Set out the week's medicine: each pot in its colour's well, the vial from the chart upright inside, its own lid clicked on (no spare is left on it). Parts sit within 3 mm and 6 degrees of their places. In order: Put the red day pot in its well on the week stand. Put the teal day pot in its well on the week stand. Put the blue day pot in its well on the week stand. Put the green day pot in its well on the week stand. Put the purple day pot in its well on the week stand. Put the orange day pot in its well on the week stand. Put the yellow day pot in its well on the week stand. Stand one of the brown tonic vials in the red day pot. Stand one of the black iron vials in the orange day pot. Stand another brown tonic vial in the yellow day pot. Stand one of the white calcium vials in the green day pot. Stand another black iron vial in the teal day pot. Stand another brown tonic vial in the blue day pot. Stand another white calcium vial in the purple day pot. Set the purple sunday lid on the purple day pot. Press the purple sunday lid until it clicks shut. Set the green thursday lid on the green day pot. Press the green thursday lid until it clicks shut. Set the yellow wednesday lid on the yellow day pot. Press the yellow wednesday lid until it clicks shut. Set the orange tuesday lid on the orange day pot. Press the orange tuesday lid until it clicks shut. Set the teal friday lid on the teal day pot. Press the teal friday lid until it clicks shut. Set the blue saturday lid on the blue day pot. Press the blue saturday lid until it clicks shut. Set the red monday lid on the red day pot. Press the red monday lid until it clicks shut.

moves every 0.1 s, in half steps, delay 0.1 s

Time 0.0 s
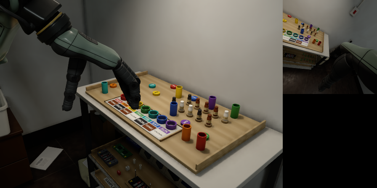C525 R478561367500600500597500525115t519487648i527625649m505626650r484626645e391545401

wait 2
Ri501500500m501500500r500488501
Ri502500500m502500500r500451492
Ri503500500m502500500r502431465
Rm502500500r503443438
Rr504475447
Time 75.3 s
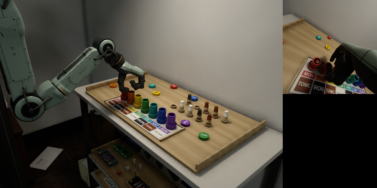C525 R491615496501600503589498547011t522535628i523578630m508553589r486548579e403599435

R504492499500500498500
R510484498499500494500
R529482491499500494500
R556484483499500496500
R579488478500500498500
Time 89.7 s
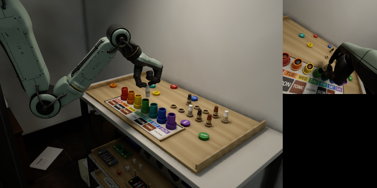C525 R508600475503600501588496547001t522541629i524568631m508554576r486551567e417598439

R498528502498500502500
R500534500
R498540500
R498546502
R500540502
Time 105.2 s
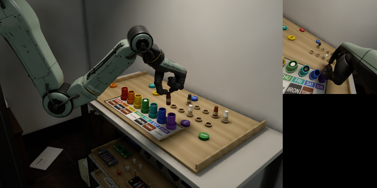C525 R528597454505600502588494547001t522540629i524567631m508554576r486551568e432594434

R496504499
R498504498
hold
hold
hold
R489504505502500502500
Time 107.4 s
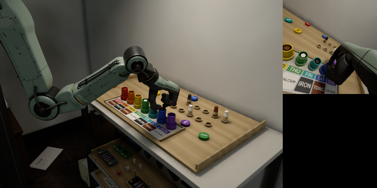C525 R523615455502600504588497547001t522540629i524567631m508554576r486551568e420597435

hold
Rt500498500i500502500
Rt500496500i499506500m500499506r500498505
Rt500493500i499509499m500499507r500497508
Rt500495500m500500507r500497508
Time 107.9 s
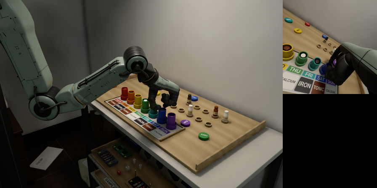C525 R523615455502600504588497547005t522538629i524570631m508553577r487551569e420597435

Rt500499499m499500507r500499506
Rt500502499m499500506r500500504
Rm500500504
Rm500500502
Rr500500501
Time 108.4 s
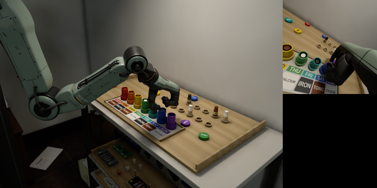C525 R523615455502600504588497547011t522535628i523578631m508553589r487548579e420597435

R500498500m500500501
R502492502500500498500
R505484503499500496500
R523480509497500495500
R548480520
R570486529500500500500
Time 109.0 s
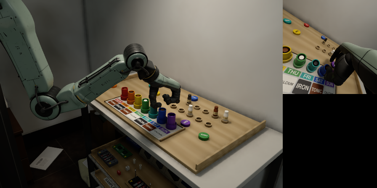C525 R525612456505600502588495547010t522535628i523578631m508552590r487548580e422597435

R583492532
R584500534
R581506533
R568512528
R547518518
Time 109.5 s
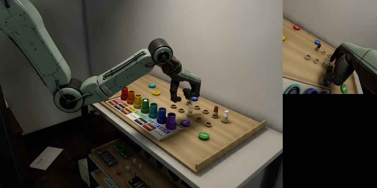C525 R546610465504600502588496547010t522535628i523578631m508553590r487548580e442591438

R525520511
R512516506
R504510501
R500508500
R500506500
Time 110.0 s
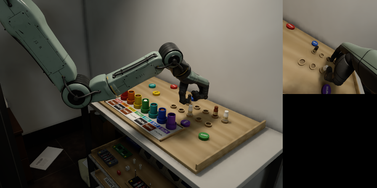C525 R553614468504600502588495547010t522535628i523578631m508553590r487548580e446588440

hold
hold
hold
R498510498t500503500i500497500
R498522498t500504500i500495500
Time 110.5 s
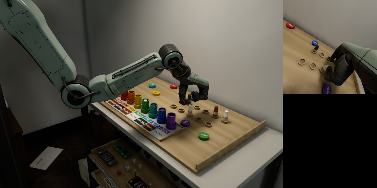C525 R553615468505600502588495547010t522535628i523577631m508553590r487548580e446589440

R500520500
R500512500t500502500i501495500
Ri501495500
Rt500501500i501495500
Rt500503500i500495500
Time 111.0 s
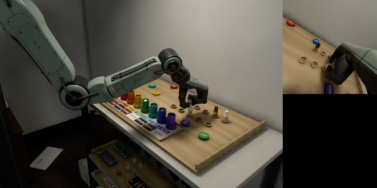C525 R553619468505600502588495547002t522540628i525570631m508553590r487548580e445589439

Rt500504500i500495500
Rt500501499i500499499
R500500500t501503498i501496497m500500498r500501498
R500498500t501506497i501494496m500500496r500500496
R500494500
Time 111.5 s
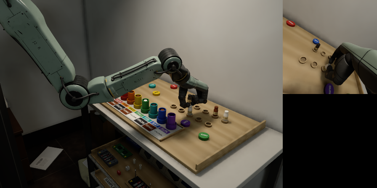C525 R553619468505600502588495547001t522540629i525568631m508553589r487548579e445589439

R500482500t501508497i501493497m500500496r500500496
R500466498m500500496r500500497
R497440495m500500496r500500497
R489420486m500500496r500501497
R474418467
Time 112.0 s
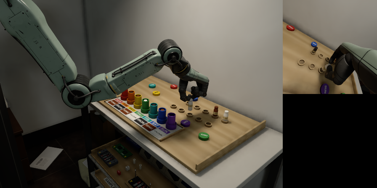C525 R553611468505600502588495547001t522540629i524567631m508553582r487548573e447588439

R457432446m500500496r500501497
R445460429
R439486422m500501497r500501497
R446500432
R459504448
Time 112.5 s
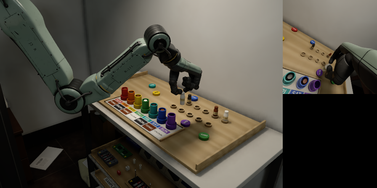C525 R540597451506600503588494547001t522540629i524567631m508553576r486550568e443590434

R474508465r500501499
R485508481
R492508492
R497504495
R500502498
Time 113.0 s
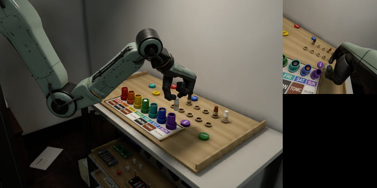C525 R534598444505600503588495547001t522540629i524567631m508554576r486551567e437592431

hold
hold
hold
R486504503500500502500
R477510505
R481516504500500502500
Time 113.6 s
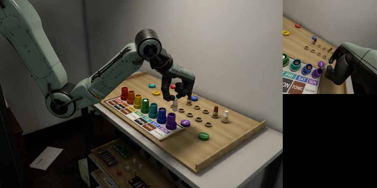C525 R533599444504600503588495547001t522540629i524567631m508554576r486551567e437593431

R492520502501500504500
R498526500
R500534500
R500542502
R498546502
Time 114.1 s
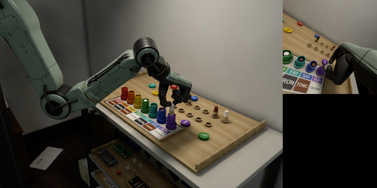C525 R531607445502600503588497547001t522540629i524567631m508554576r486551567e432594432

R498540500
R498530500
R500514500
R500504500
hold
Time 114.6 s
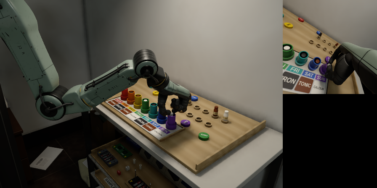C525 R530615445502600503588497547001t522540629i524567631m508554576r486551567e428595432

hold
Rt500504498i501496498
Rt499500500i500499500
Rt500499500i500501500
hold
Rt501498500i500502500m500500501r500500501
Rt500496500i499507500m500499506r500498506
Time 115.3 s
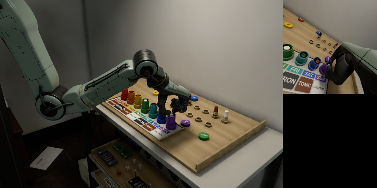C525 R530615445502600503588497547002t522540629i524568631m508554576r486551567e428595432

Rt500495499i499508499m500500507r500497508
Rt500497499m500500507r500497508
Rt500501500m500500507r500499506
Rt500501500m500499506r500500504
Rm500500503
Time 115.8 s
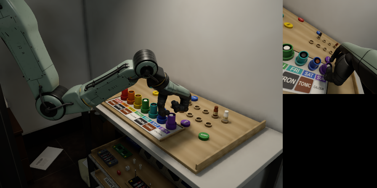C525 R530615445502600503588497547010t522535628i523576630m508553586r487548577e428595432

Rm500500502
Rr500500501
R500498500
R500494500500500498500
R500486500499500496500
R507476505499500496500
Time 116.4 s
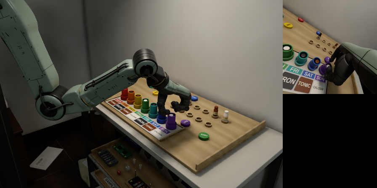C525 R531614445503600503588496547009t522536628i523577630m508553590r487548580e428595432

R521468510
R527470512
R523480511
R516488509
hold
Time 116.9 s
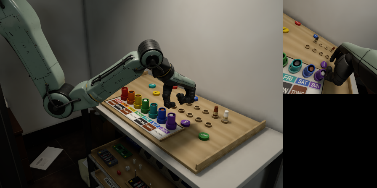C525 R536607447504600502588495547009t522536628i523577630m508553590r487548580e434594432

R500498500
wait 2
Rt500499502i500501503m500500501
Rt501492510i498511512m499500512
Rt501475519i501528519m498517540
Rt498460517i505540514m499544554
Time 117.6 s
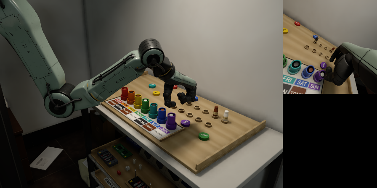C525 R536607448504600503588495547014t522533632i523581636m508552594r487548580e435593432

Rt498466508i505531504m500568541
Rt498479500i506513500m502547517
Rt499490498i504506499m502527501
Ri503504500m501512500
hold
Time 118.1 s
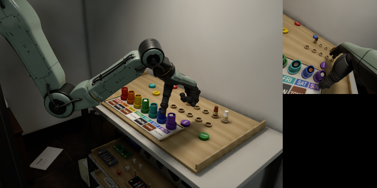C525 R536607448504600503588495547112t520490648i530623650m508618650r487548580e435593432

hold
hold
R507494503498512502500t500507501i500498500m500498499
R513488505497526507500t500510501i500495500m500494499
R518490508497532507500t499512501i500493500m500491500
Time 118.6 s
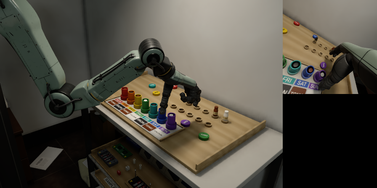C525 R536607448504600502589495546115t520488647i531624650m508626650r487548580e435593433

R521496510497534505500t499511501i500494499m500490501
R523500509498536502500t500511500i500494498m500490500
R521504510500536500500t500511500i500494499m500490500
R516512507500536498500t500510500i500492500m500490500
R513520505500536498500t500510500i500491500m500489500
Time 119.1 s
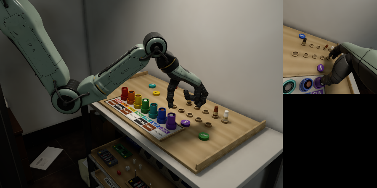C525 R542605450500600500599500512083t520508649i530610650m508610650r487548580e439592437

R509524504500536500500t500509500i500490500m500489500
R507524503498534500500t500507500i501490500m500489500
R505524503498534498500t500501500i501490500m500495500
R503524503500536498500t500501500i500495500m500495500
R502524502500536500500t500499500i499500500m500499500
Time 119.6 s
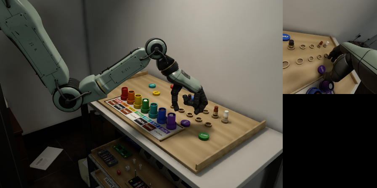C525 R545611451500600500597500477055t519520649i531594650m508594650r487548580e438592441

R502524502500536500500t500504499i500499499m500497499r500500499
R502526502500536500500t500501500i500498500m500499500r500501500
R500526500500534500500t500502500i500499500m500499500r500501500
R500522500500530500500t500506499i500497500m500497500r500500498
R500518500498526500500t500500499i500499500m500500501r500499500
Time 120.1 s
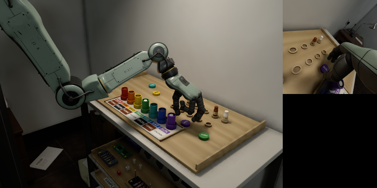C525 R545619452500600500584500445051t519521649i531592650m508591650r487549580e439591444

R500512500498518500500t500498500m500501500
R500506500500510500500r500500501
R500502500
hold
hold
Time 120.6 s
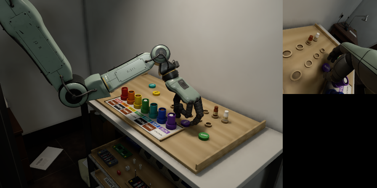C525 R545621451501600500574500433050t519521648i531590650m508591650r487548579e440591446

R500512500t500504500i500497500m500497500
R500520500500502502500t500505500i500495500m500495500
R500520500t500505500
R500514500500500500500t500504500i500495500m500496500
R498510500t500504500i500496500m500496500
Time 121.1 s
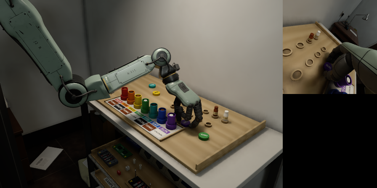C525 R545625452500600500574500433041t520526649i531586650m508586650r487548579e440591446

Ri500496500m500496500
Rt500504500i500495500m500496500
Rt500504500i500495500m500496500
R502494498500496500500t500505500i500495500m500496500
R500484498500490500500t500501500i500498500m500495500
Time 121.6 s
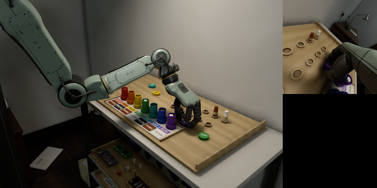C525 R545625452500600500574500433033t520528649i531580650m508580650r487548579e440591446

R500474500500480498500t500504499i500498499m500499499
R500468500500470498500t501509498i499496499m500498499r500500498
R498468498500466500500t501514497i499495499m500497498r500500496
R496468499500466500500m500495498
R496470499500466500500i499493498m500494498r500500496
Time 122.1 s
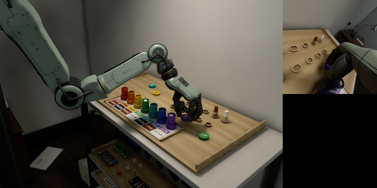C525 R545619451500600500587500450031t520530649i531579650m508580650r487548577e438592443

R495470497500466500500r500500497
R493470495500468500500r500500497
R489470496500466500500r500501497
R486474493500466500500
R482478492500466500500r500501497
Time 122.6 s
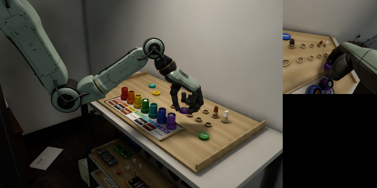C525 R543609450501600499599499485030t520530649i531579650m508579649r487549571e437593440

R477482491500466502500
R475488489502468502500r500501498
R473496488502468500500
R473500488500466500500r500502498
R471502488500466502500
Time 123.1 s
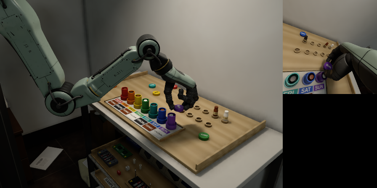C525 R537606448501600500599499513030t520530649i531579650m508579649r486550569e434594436

R473504490500468502500
R479506490500474500500
R486506493500480500500
R491508498500488502500
R496508499500494502500
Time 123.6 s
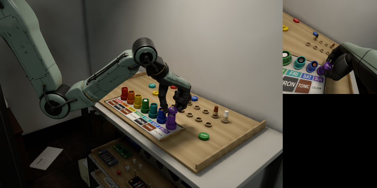C525 R530607445501600500591499541030t520530649i531579650m508579649r486552567e431595433

hold
hold
hold
R502504500
R502508502
R502514502
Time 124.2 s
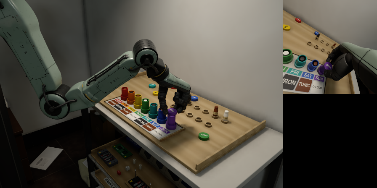C525 R530609445500600500591500542030t520530649i531579650m508579649r486552567e431595433

R502516500
R502512500
hold
hold
R500500500t501509498i500495499m500496499
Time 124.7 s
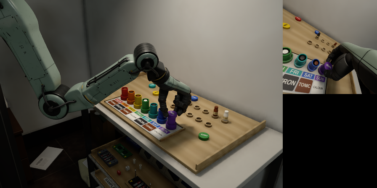C525 R530611445500600500591500543030t520530649i531579650m508579649r486552567e430595433

Rt500503500i500498500m500499500
Rt500499500i500501500m500501500
R500498500
Ri500501500m500501500
R502494500t500499500i500501500m500501500
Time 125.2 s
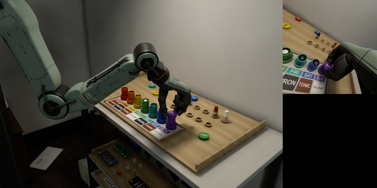C525 R530611445500600500591500542033t519528649i531580650m508580650r486552567e430595433

R502486502t500497500i500503500m500503500
R509478502t500493500i499508500m500508500r500498504
R529482510t500495500r500497507
R547492516t500499500i500505500r500497508
R540502513r500499507
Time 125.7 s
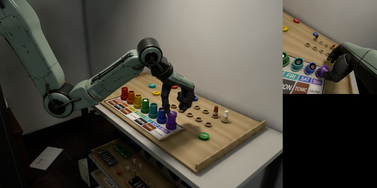C525 R533608446500600500591500542046t519522649i530587650m508587650r487550571e434594433

R523508509r500500505
R507520505r500500503
R500530500r500500502
R498532498
R500532500
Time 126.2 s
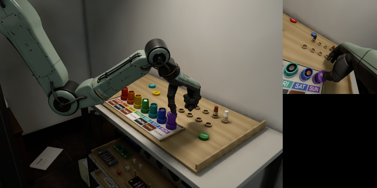C525 R539609448500600500591500542047t519523648i531589650m508589650r487548579e439592433

hold
hold
R498516498t501500501i500502500m500502500
R498502498
R503492495
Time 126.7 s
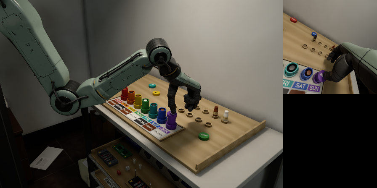C525 R539609448498600499591502542048t519523649i531590650m508590650r487549580e440592434

R509488488501498496500t500499500
R526486469
R544490451502498498500
R558500440500496500500
R561514437500496500500
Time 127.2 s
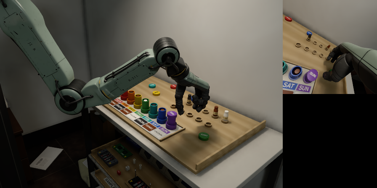C525 R547606440500600500590500544050t520521649i531591650m508591650r487549580e445589431

R551536445
R536552461500498498500
R520552479
R508542492500498498500
R502532498
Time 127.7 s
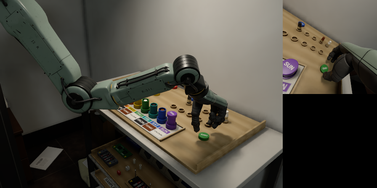C525 R558616429499600500589500546050t520521649i531591650m508591650r487549580e453585425

R500518500
R500510500
R500506500
hold
hold
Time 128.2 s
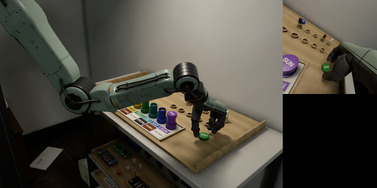C525 R558622429500600500588500547050t520521649i531591650m508591650r487549580e452585425

hold
R500510500t500504500i500496500m500497500
R500520500t500506500i500494500m500495500
R500520500t500506500i500494500m500495500
R500516500t500505500i500494500m500495500
Rt500505500i500494500m500495500
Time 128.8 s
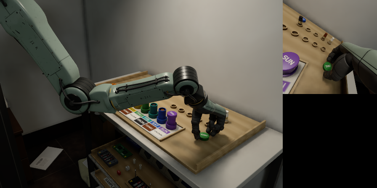C525 R558624429500600500588500547042t520526649i531586650m508587650r487549580e451586426

R498504500t500505500i500494500m500495500
Rt500502500i500497500m500495500
R500502502t500501499i500499499m500495500
R500490502t500503499i500497499m500499500
R497472503t500508498i499495499m500499499r500500499
